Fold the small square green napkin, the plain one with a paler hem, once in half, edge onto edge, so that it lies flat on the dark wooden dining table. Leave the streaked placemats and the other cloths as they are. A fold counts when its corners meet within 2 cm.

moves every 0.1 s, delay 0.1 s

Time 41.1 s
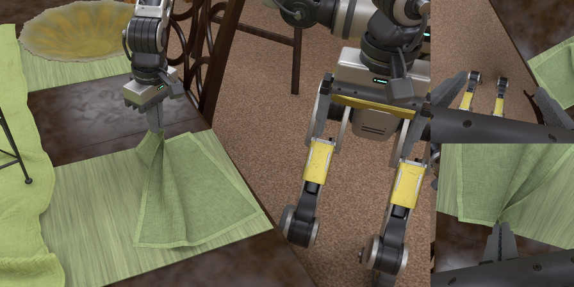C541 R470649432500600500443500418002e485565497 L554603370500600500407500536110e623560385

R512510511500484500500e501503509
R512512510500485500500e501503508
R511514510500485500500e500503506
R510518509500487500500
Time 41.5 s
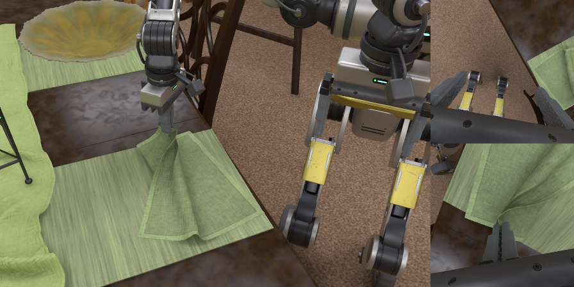C541 R476653437500600500463500407002e485565501 L554603370500600500407500536110e623560385

R510522508500489500500
R507522506
R503517503500498500500
R501510501
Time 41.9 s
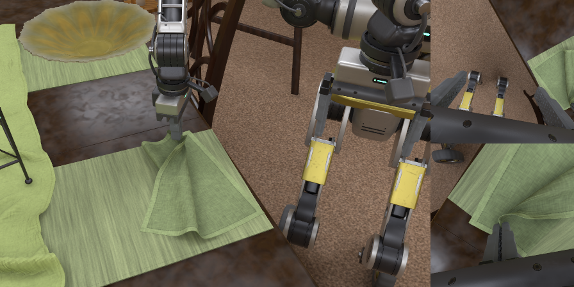C541 R480661440500600500478500402002e484568501 L554603370500600500407500536110e623560385

hold
hold
hold
R503499502
R507499505
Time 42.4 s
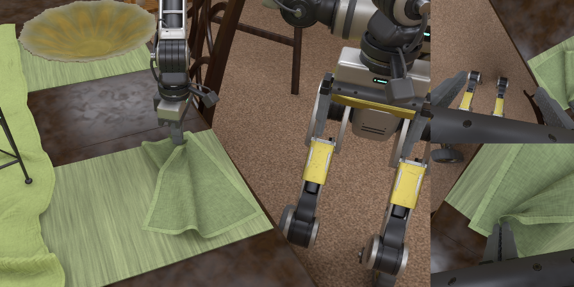C541 R480664440500600500478500402002e483570501 L554603370500600500407500536110e623560385

R509500506
R508501505500500500538
R505501503
R502500501
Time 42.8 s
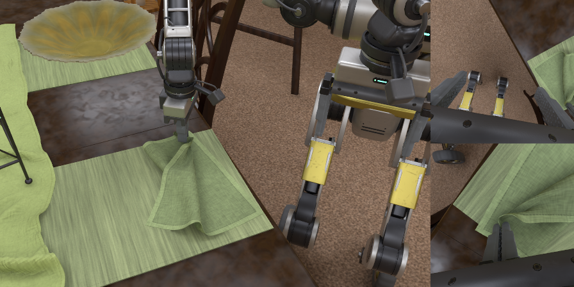C541 R483664442500600500478500402013e485568502 L554603370500600500407500536110e623560385

hold
R500499500
R501494504
R502490508500500500495
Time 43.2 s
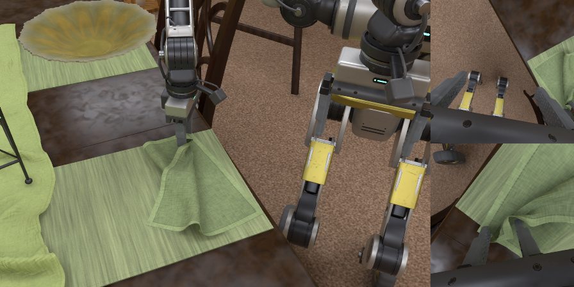C541 R484664443500600500478500402040e485567502 L554603370500600500407500536110e623560385

R505493515500500500496
R507499520500500500497
R507506519
R507511514500500500495
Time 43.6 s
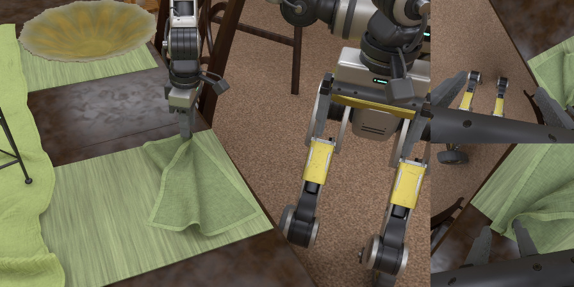C541 R486661449500600500478500402035e489562506 L554603370500600500407500536110e623560385

R505514510
R503515507501500499500
R502510504e497503495
hold
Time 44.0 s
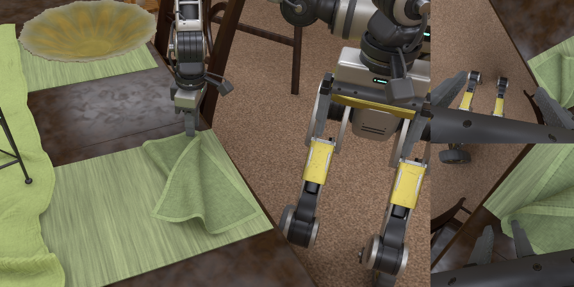C541 R488667453500600500478500402030e489562506 L554603370500600500407500536110e623560385

hold
hold
hold
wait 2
R501495502
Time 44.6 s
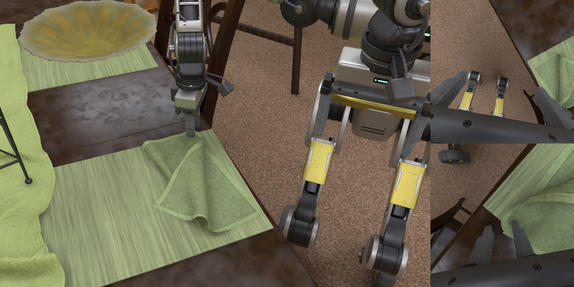C541 R488667453500600499478499402030e489561505 L554603370500600500407500536110e623560385

R501485501
R499476496501504500500
R498473491500508500500
R498479490500509500500
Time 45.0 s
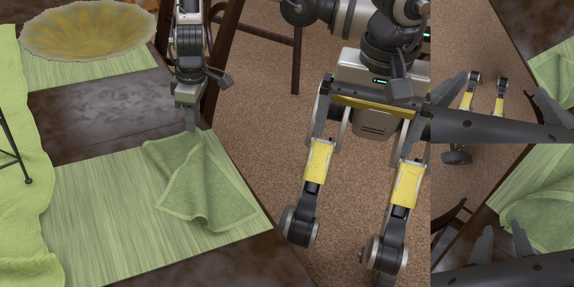C541 R488661453500600500476500403030e492558507 L554603370500600500407500536110e623560385

R498487491500508500500
R498494495500505500500
hold
hold
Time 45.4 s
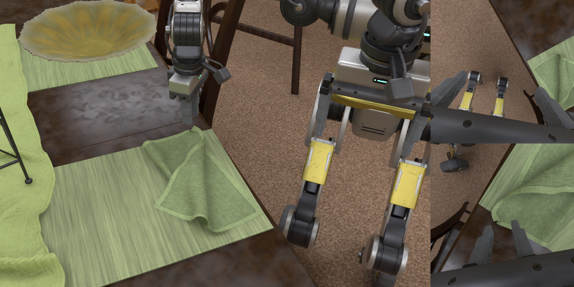C541 R487654450500600500466500406030e493556507 L553603370500600500407500536110e623560385

R501501500500506500506
R502502500500511500513
R503503500500515500500e501495494
R503503500500517500508
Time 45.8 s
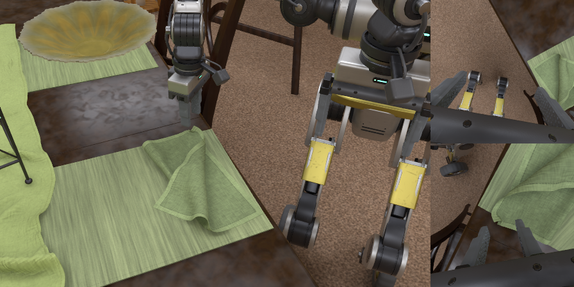C541 R488655450500600500458500409043e493556507 L554603370500600500407500536110e623560385

R503503500500518500500
R503503500500517500505
R502502499500515500500
R502502500500513500500
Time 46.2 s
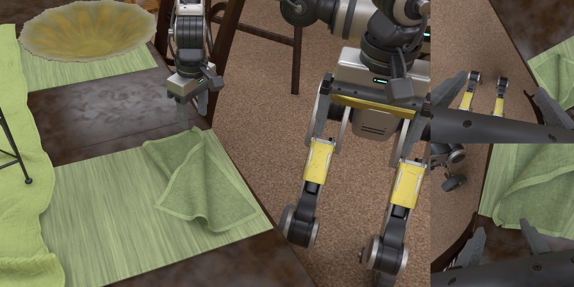C541 R489656450500600500436500423056e494554504 L554603370500600500407500536110e623560385

R501501500500508500500
hold
R500500500
hold
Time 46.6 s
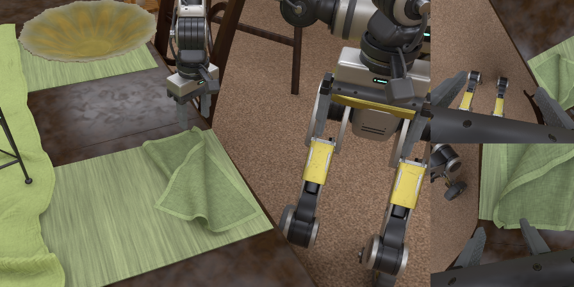C541 R489656450500600500427500432056e494554503 L554603370500600500407500536110e623560385

R500500500500499500497
R500500501500495500500
R500501501500490500495e500500501
R500502502500487500500
R500502502500485500496
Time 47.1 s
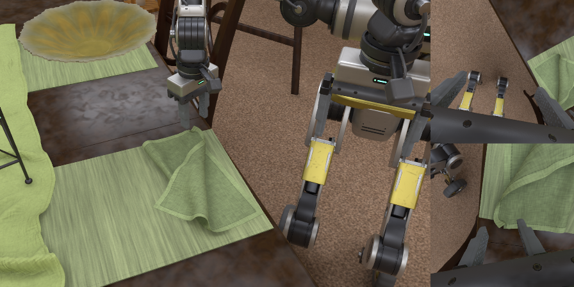C541 R489657450500600500432500427047e494554504 L554603370500600500407500536110e623560385

R500502502500484500500
R499503502500484500495
R499503502500484500500
R499503503500484500495
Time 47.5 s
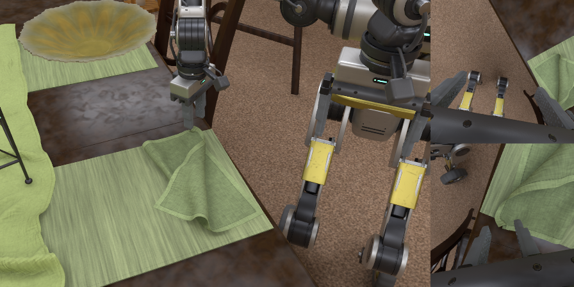C541 R489658451500600500451500413038e493555505 L554603370500600500407500536110e623560385

R500504503500484500500
R500505502500484500500
R500511501500488500500e495504496
R500516501500494500500
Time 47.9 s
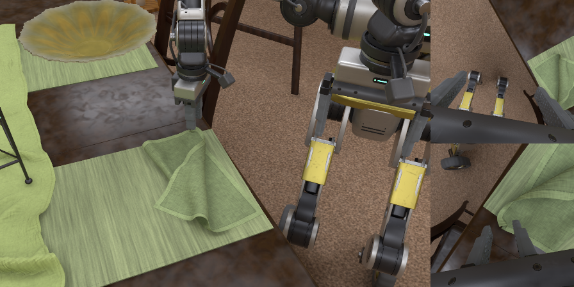C541 R489659452500600500474500404033e492558507 L554603370500600500407500536110e623560385

R500516501500498500500
R500512500500499500490
R500507501
R500502501500500500481
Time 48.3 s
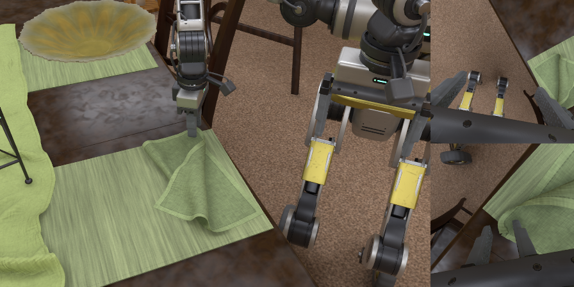C541 R489666452500600500480500402033e489561504 L553603370500600500407500536110e623560385

R501500501
R501501501500500500495
hold
R500501500500501500497
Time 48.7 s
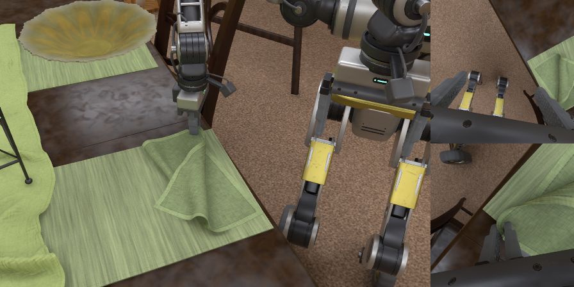C541 R489666453500600500480500402009e489561504 L554603370500600500407500536110e623560385

R499501499
R499501498500500500495
R499501497
hold
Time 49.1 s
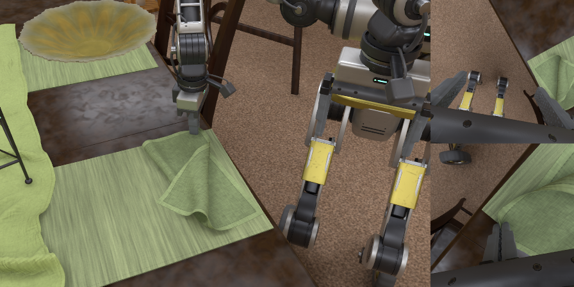C541 R489666452500600500479500402002e489561504 L554603370500600500407500536110e623560385

R500500498
hold
R500501499
hold
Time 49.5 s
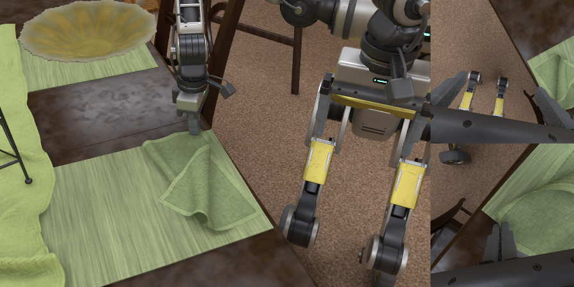C541 R489666451500600500479500402002e488562504 L554603370500600500407500536110e623560385

hold
R495494496500503500500
R488486491500506500500
R480477485500511500500
R475470481500516500500
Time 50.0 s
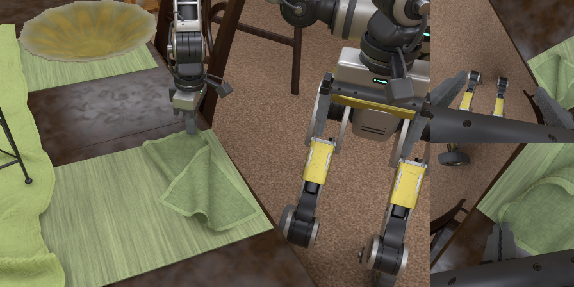C541 R487664450500600500475500403002e489561504 L554603370500600500407500536110e623560385

R473468479500518500500
R473470478500519500500e498498491
R472476478500519500500e496499486
R470481478500519500500e494501483
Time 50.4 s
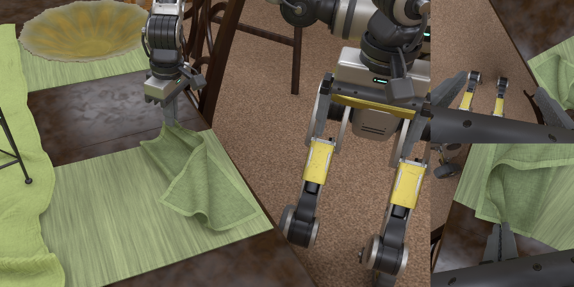C541 R475651441500600500451500413002e488561503 L554603370500600500407500536110e623560385

R467485478500518500500e493503479
R464490477500518500500e493504474
R462501475500517501500e491507468
R463511476500515501500e491511465
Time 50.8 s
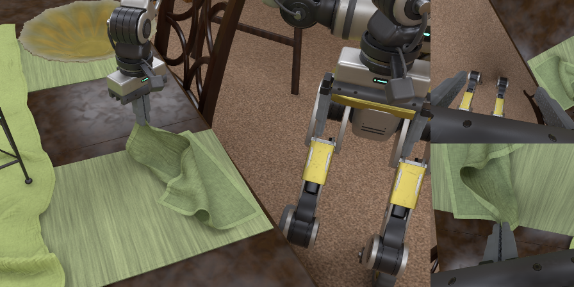C541 R461644431501600500429501429002e486562493 L554603370500600500407500536110e623560385

R472516482499511501500e493511472
R483515489499506501500
R492509495499503501500
hold
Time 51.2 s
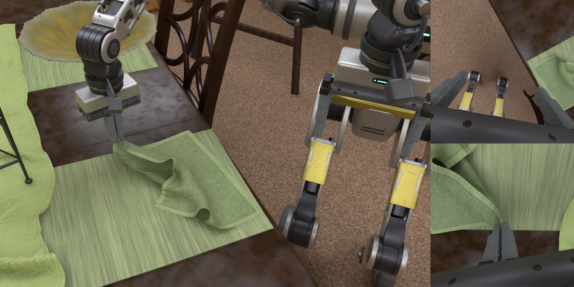C541 R449649423500600500418500442002e482566481 L553603370500600500407500536110e623560385

R499500500500500500500
hold
hold
hold
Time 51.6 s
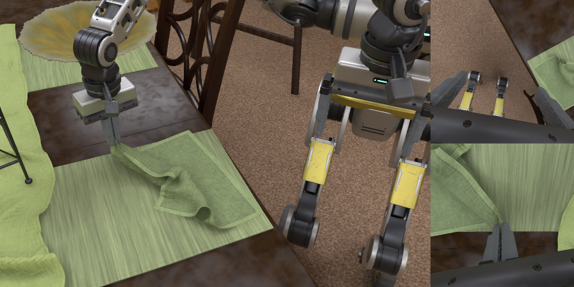C541 R448650423500600500418500443002e482567480 L554603370500600500407500536110e623560385

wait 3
R507499505500499500500
R515497511500496500500
R524497518500491500500
R531499522500487500500e506493530
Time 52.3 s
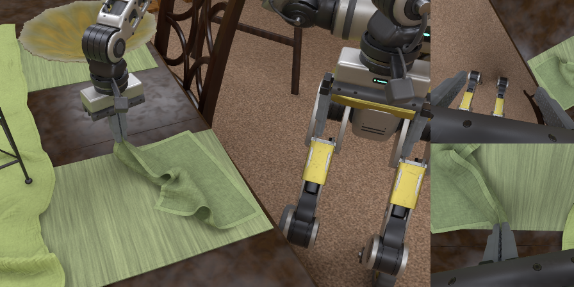C541 R453649426500600500420500439002e483566484 L554603370500600500407500536110e623560385

R530503521500484500500
R526506518501482500500
R522509515501482499500
R519510513500483499500
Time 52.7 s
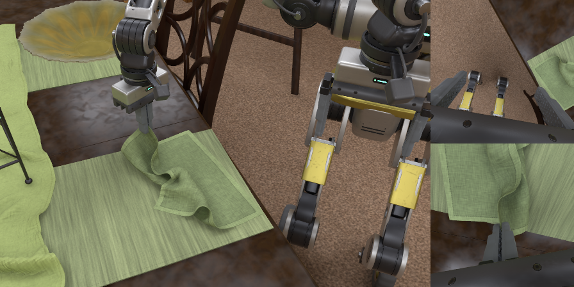C541 R465651435500600500438500422002e485564496 L553603370500600500407500536110e623560385

R517514512500483500500
R516517512500482500500
R516518512500482500500e501500504
R516517511500483500500
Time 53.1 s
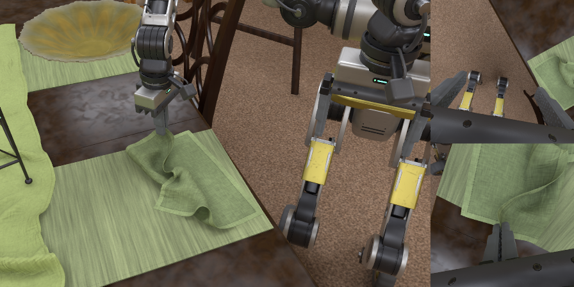C541 R473657440500600500460500408002e485566501 L554603370500600500407500536110e623560385

R513514509501487500500
R509510506500492500500
R504505504500496500500
hold
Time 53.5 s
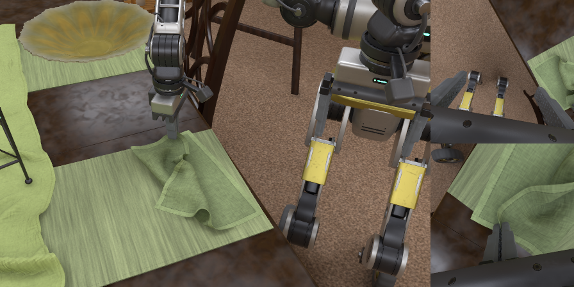C541 R478663443500600500476500403002e485566502 L553603370500600500407500536110e623560385

R500500500
hold
hold
R504503503500499500500
R508505506500498500500
